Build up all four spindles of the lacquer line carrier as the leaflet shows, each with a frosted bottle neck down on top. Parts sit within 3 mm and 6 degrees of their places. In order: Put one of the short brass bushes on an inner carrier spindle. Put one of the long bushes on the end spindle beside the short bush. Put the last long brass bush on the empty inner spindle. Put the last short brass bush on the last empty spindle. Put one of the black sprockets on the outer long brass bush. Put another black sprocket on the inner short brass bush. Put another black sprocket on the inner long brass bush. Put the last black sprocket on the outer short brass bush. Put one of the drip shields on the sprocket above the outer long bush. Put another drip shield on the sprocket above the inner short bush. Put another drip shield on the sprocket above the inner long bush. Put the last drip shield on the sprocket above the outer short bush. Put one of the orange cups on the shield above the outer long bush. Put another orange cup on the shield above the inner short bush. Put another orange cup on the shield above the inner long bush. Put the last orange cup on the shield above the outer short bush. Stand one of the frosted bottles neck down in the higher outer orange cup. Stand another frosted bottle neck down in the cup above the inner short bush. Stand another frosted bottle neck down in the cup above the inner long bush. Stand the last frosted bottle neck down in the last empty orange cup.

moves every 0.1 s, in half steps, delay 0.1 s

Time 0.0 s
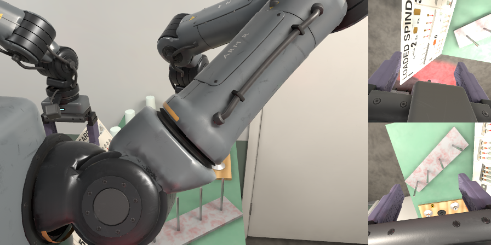C528 R501607403500600500400500510094e541506346 L430603409500600500600500490093e371490376

hold
R500496500 L500496500
R500488500e500488500 L500488500e500488500
R500478500e500476500 L500478500e502478501
R500468500e499466502 L500468500e501468503
R500460500e500460500 L500460500e500460500
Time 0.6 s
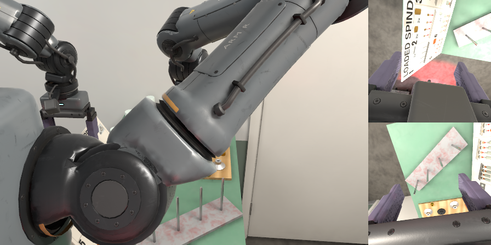C528 R501601403500600500400500510094e541502346 L430597408500600500600500490093e371485376

R500450500e499456497 L500450500e499454497
R500450500e500456496 L500450500e497454497
R500452500e499456497 L500452500e499456497
R500458500e500458500 L500456500e500458500
R500460500e500458500 L500458500e500458500
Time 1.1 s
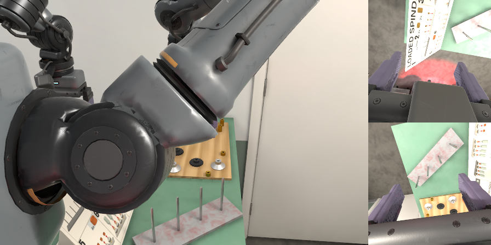C528 R501587403500600500400500510094e541489346 L430584408500600500600500490093e371473375

R500460500e500458500 L500460500e500460500
R500460500e500460500 L500462500e502460501
R500460500e500460500 L500460500e502460501
R500458500e500460500 L500458500e500460500
R500462500e500460500 L500462500e499460502
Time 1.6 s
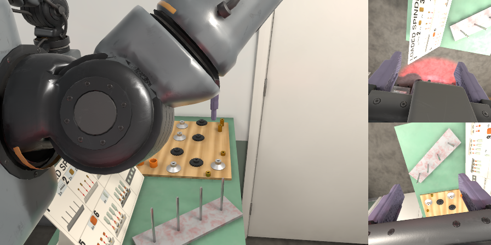C528 R501577403500600500400500510094e541478346 L430574408500600500600500490093e371462375

R500462500e499460502 L500462500e501460503
R500458500e500458500 L500458500e500458500
R500458500e500460500 L500458500e500458500
R500460500e500460500 L500460500e502460501
R500460500e500460500 L500460500e502460501
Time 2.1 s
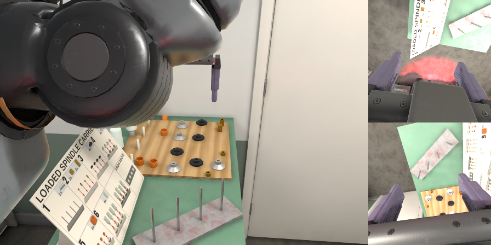C528 R501566403500600500400500510094e541467346 L430562408500600500600500490093e371450375

R500458500e500458500 L500460500e500460500
R500460500e500460500 L500462500e502460501
R500468500e500462504 L500468500e503462503
R500478500e501470507 L500476500e504470506
R500490500e500484504 L500488500e503484503
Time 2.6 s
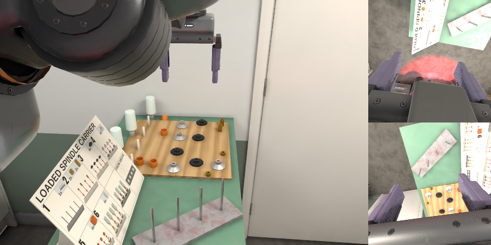C528 R501557403500600500400500510094e541456346 L430553409500600500600500490093e371440376

hold
hold
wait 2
R500498500
B499499501
B498496505
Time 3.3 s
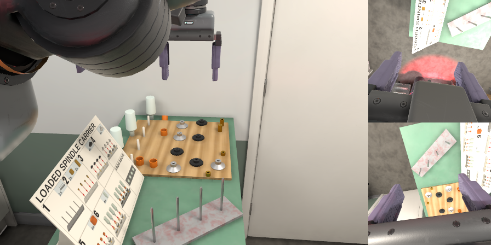C528 R501556403500600500400500509094e541456346 L430553408500600500600500491093e372440375

B496493510
B494489515
B491485520
B489481525
B487477530
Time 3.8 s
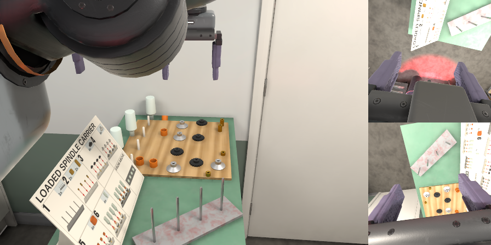C528 R502556403500600500400500503094e545456350 L430553404500600500600500497093e374440368

B486473535
B484470539
B482467543
B481464547
B479461552
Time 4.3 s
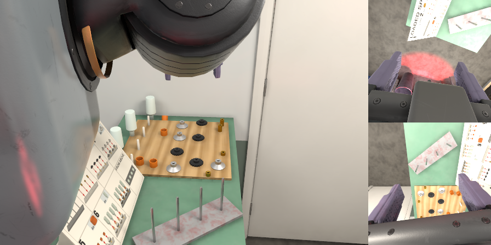C528 R503556405500600500401500488094e554456359 L432553395500600500599500512093e382440350

B478458556
B476454559
B475452562
B474449566
B473447569
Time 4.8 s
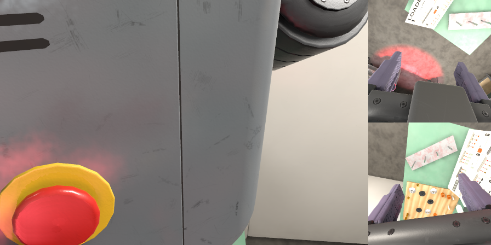C528 R504556407500600500406500465094e565456374 L437553381500600500594500535093e399440326

B472444572
B471442575
B470441577
B470439579
B469437581
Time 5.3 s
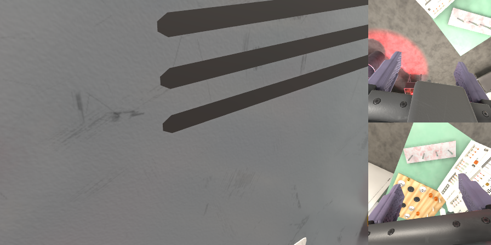C528 R505556411500600500420500440094e572456396 L448553366500600500580500561093e428440303

B469436582
B468436583
B468435585
B468434585
B468434585
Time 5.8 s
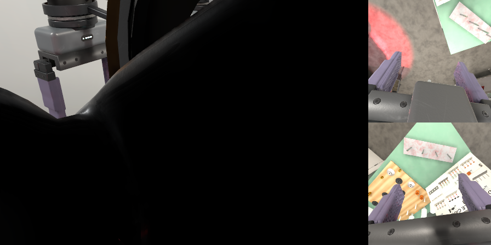C528 R504556415500600500446500416094e572456422 L467553354500600500554500584093e465440288

B467434585
B467434585
B468434584
B468435584
B469436583
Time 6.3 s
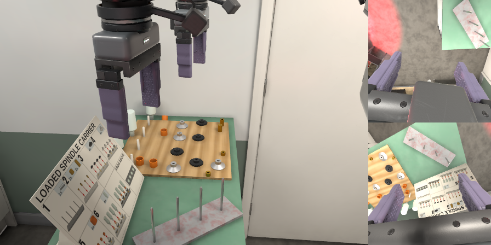C528 R502556418500600500476500403094e565456448 L487553348500600500524500597093e507440285

B469437581
B470439579
B470440577
B471442575
B472444573
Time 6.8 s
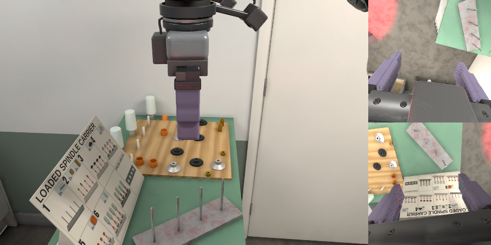C528 R500556421500600500503500400094e551456468 L504553349500600500497500600093e543440295

B473447570
B474449567
B475451563
B476454560
B477457556
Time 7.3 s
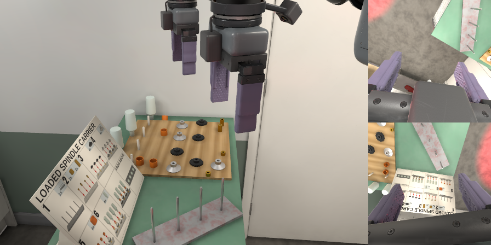C528 R497556422500600500528500404094e534456480 L519553354500600500472500596093e571440312

B479460552
B480463549
B482467544
B484470540
B485473535
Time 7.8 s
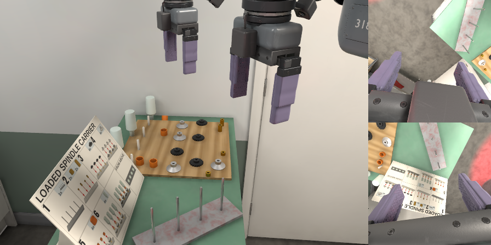C528 R495556423500600500545500411094e521456487 L528553359500600500455500589093e587440327

B487477530
B489481526
B491485521
B493488516
B495492511
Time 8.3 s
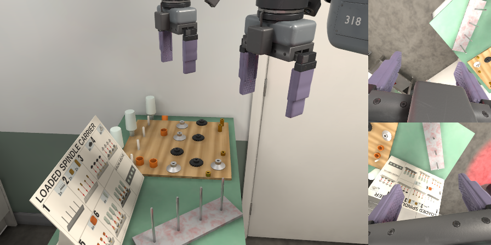C528 R494556423500600500553500415094e514456489 L533553363500600500447500585093e595440337

B498495506
hold
hold
hold
hold
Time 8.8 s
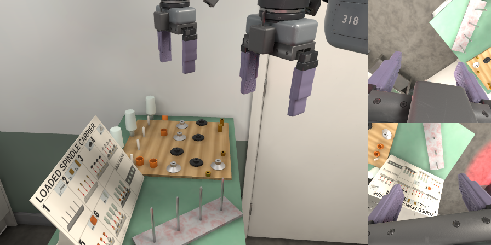C528 R494556423500600500554500416094e513456489 L533553363500600500446500584093e595440338

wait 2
R500502500500498500500
R498504499498494499500
R498508499496492500500
R497510497496488500500
R495512496496484500500
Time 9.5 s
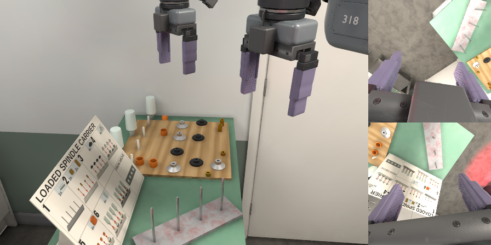C528 R493558423500600498559498419094e513457490 L534553363500600500446500584093e595440338

R493516495493480501500
R495520496490476502500
R495522496488474501500
R493522495488472503500e491528525
R492524492487468505500e491530525
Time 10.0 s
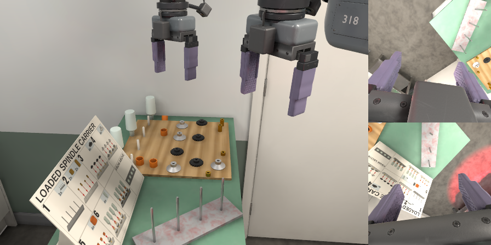C528 R492563422500599490574493433094e511462495 L534553363500600500446500584093e595439338

R492528492486464507500e492530523
R492530492485464509500e493532525
R494530493484462511500e496534529
R494532493485460513500e496538529
R492534492485460515500
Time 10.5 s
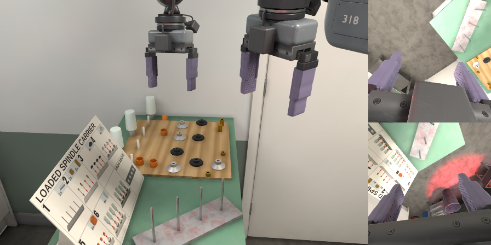C528 R490570419498597476593493464094e509471502 L534553363500600500446500584093e595440338

R492534492484460517500
R492532492484460521500
R493534495485460524500e502548536
R493534497485460524500e505554539
R494534499488460527500e508550536
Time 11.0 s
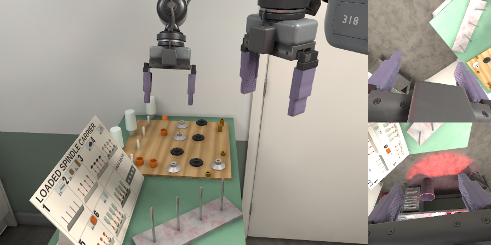C528 R488580417493592461600509502094e509483511 L533553363500600500446500584093e595439338

R493534501488462532500e512550536
R493534501490464533500e514550537
R493534506494466534500e516550533
R496532509497468536500e519550532
R496532514501470538500e522552534
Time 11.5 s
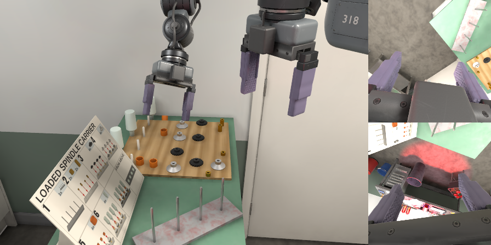C528 R486589418482584449586539534094e513497520 L533553363500600500446500584093e595439338

R495532517503472538500
R497534521505474537500
R498534523510476537500
R499534528512478536500e535550529
R501532531515480535500
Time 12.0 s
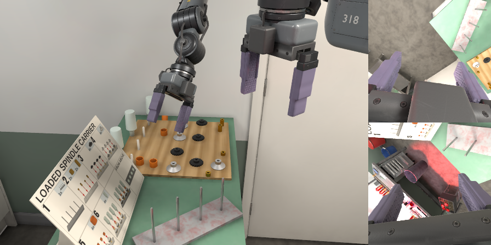C528 R485599424467578447556562555094e521509528 L533553363500600500446500584093e595439338

R507532534520482533500
R506532536523484532500
R509532539525484528500
R514532543526484525500e547540523
R515532544528486521500e546538520
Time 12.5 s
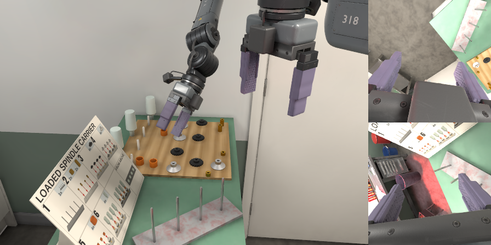C528 R487608435451576457524559577094e532521534 L534553363500600500446500584093e595440338

R518532543529488517500e541534516
R519530541530488516500e536530512
R521528542529488513500e540526513
R525526542528488510500e541524512
R526524540528488506500e537520510
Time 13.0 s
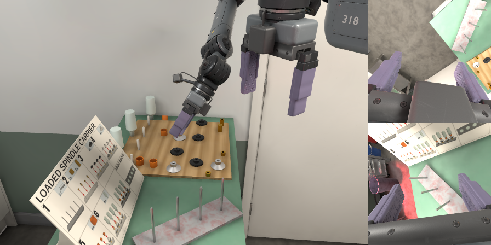C528 R492616446445578471509540591094e543528538 L533553363500600500446500584093e595440338

R525524537527490503500e532518507
R526522536525490502500e532518506
R527520532523490502500e532518506
R526518531522492501500e531516505
R523514528520492500500e527512503
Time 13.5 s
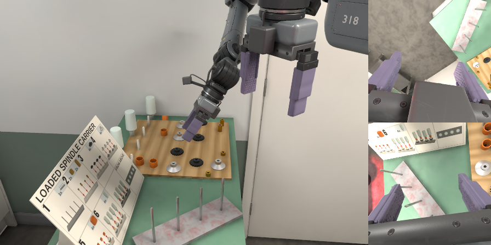C528 R500622455445582485498517599094e552533540 L534553363500600500446500584093e596440338

R521512522518492499500e523510503
R518510519514494498500e519508502
R517510516512496497500e514506502
R514508513510496498500e513506501
R509506509507498499500e510504502
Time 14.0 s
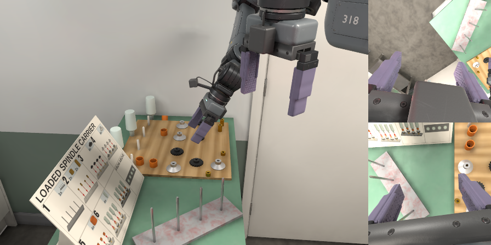C528 R505625461447585494492502600094e556535541 L533553363500600500446500584093e595440338

R507502505e506504501
hold
hold
R500500500500498500500
hold
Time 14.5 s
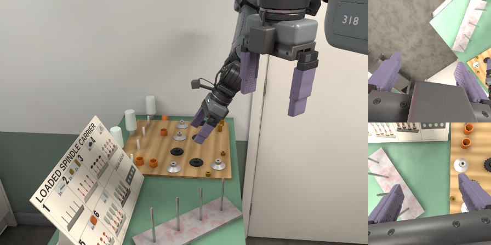C528 R506625462448585495491500600094e557535541 L534553363500600500446500584093e595440338

R499500502500500500496
R500506504500508500500
R504518511500518500491
R508530512500526500500
R508536517500532500488
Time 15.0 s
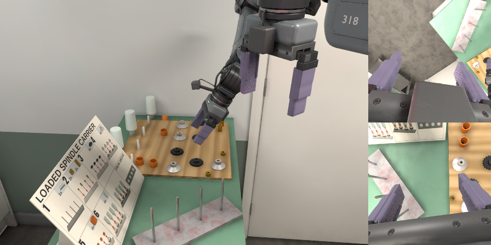C528 R507628464447585500500500600085e559541539 L533553363500600500446500584093e595440338

R510538517498534499500
R511540520499534497494
R511540520501534498500
R512538518500536500495
R510538517500536500500
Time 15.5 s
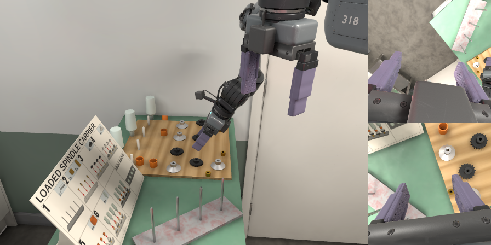C528 R510640469452586517535501594069e561553533 L533553363500600500446500584093e595440338

R512540518501534498495
R512540518501534498500
R512538518500534500495
R512538516500534500500
R512540516500534500494
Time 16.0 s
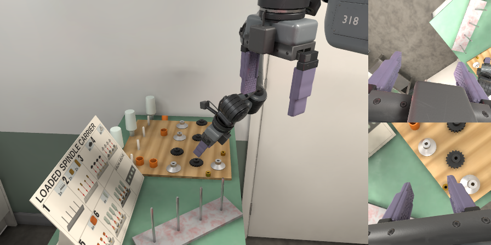C528 R513650473459586531561500579059e563563526 L533553363500600500446500584093e595440338

R512540516498534499500
R512538518499534497495
R514538517501534498500e536538463
R511538516500534500496
R512534512500532500500
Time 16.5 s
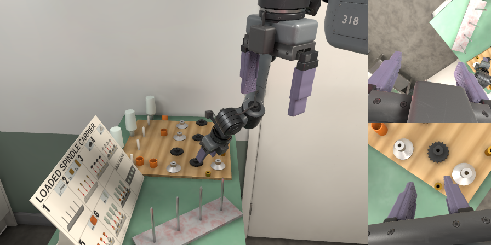C528 R516661478472587542583500555044e573574517 L533553363500600500446500584093e595440338

R510526511500528500500
R506526507500518500500
R505536504500508500500
R503528503
hold
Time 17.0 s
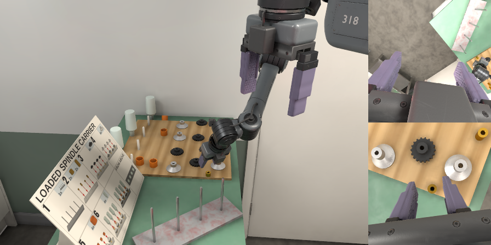C528 R518670480481587546592500539044e578579509 L534553363500600500446500584093e595440338

R499500502
hold
R501502498
R499514497
R499532497
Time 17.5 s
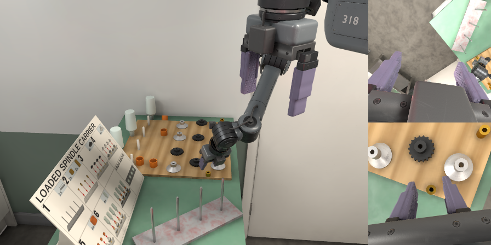C528 R518672480480587546592500539044e579579509 L533553363500600500446500584093e595440338

R500538500
R502534501
R500522500
hold
hold
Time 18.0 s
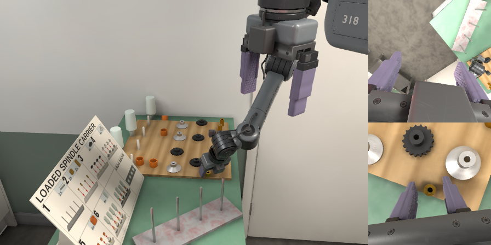C528 R518679480480587546592500539044e581582504 L533553363500600500446500584093e595440338

R500500500500500500465
hold
R500500500
hold
hold
hold
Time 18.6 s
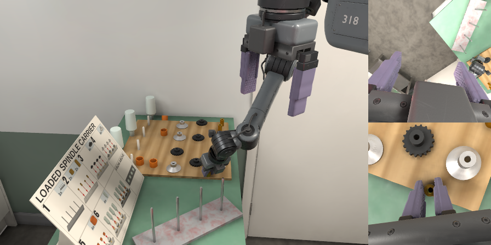C528 R518679480480587546592500539018e581582504 L534553363500600500446500584093e595440338

hold
hold
R500476500
R498450495
R488434477
R482432457501498498500
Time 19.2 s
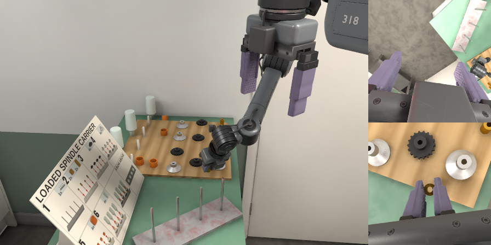C528 R517668476480587545592500540018e576579509 L534553363500600500446500584093e595440338

R475442439501490498500
R470458430500484500500
R467464417500482500500
R462464409500482500500
R459462405500484500500
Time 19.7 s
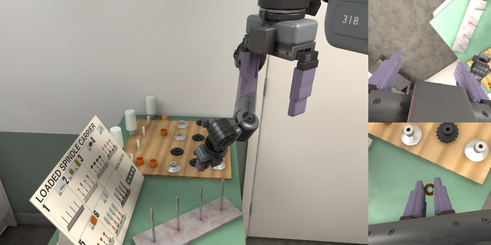C528 R509657457474586543585500552018e551576507 L533553363500600500446500584093e595440338

R463460407499484497500
R463460405499484497500e446508445
R463462405500484500500e448506440
R461462406500484500500e458506438
R464464409500484500500
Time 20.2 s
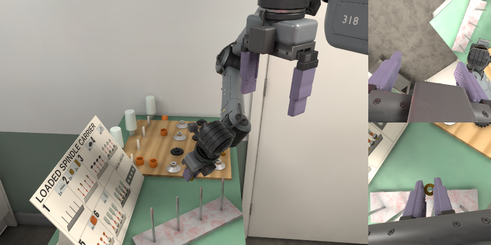C528 R498646432468587539577500564018e536578492 L533553363500600500446500584093e595439338

R467470416498484499500
R471478426498486499500
R478498446500492500500
R486514463499494502500
R495514482
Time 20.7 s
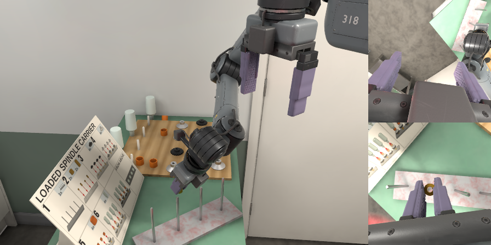C528 R492643414464587535569500572018e533580478 L533553363500600500446500584093e595439338

hold
hold
hold
R500502500
R497506501
R497508501
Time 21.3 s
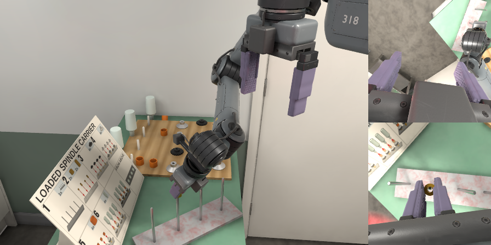C528 R491644413464587534569500572018e533581478 L534553363500600500446500584093e595439338

R497510501
R497510501
R500512500
R500512500
R500510500
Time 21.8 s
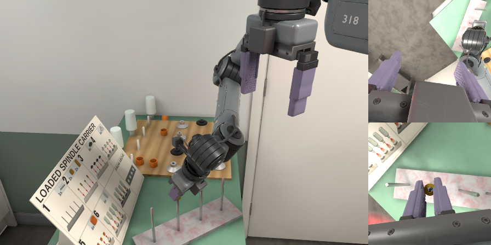C528 R491647414464587534569500572018e535582477 L533553363500600500446500584093e595439338

R498508499
hold
R500502500
hold
hold
R500520500
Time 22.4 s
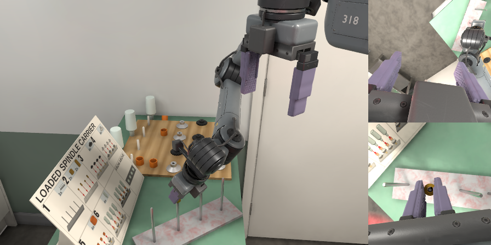C528 R491649414464587534569500572018e535582476 L534553363500600500446500584093e595439338

R500544500
R500558500
R500562500
R500562500
R500562500
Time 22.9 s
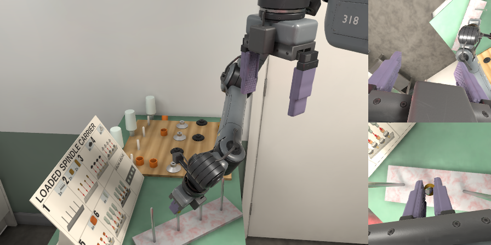C528 R491662413464587535569500572018e542586471 L534553363500600500446500584093e595439338

R500562500
R500558500e526512466
R500546500
R500532500500500500517
R499514502
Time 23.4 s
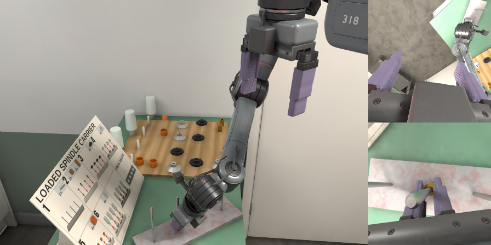C528 R491677414464587535569500572018e548589463 L534553363500600500446500584093e595440338

R500504500
R500500500
hold
hold
hold
